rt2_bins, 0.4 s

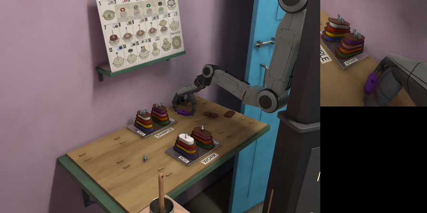R 490 254 29, -7 7 -99, 72 70 0, 48, tips 20 9 147, 20 100 148, 8 52 89, -13 48 80. Base. Camera -804 756 777, 85 -25 -46, -29 -96 -2

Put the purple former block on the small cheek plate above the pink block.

0 128 128 128 128 128 128 194 128 132 127 128 125 128 128 128 128 128 128 127 128 128 128
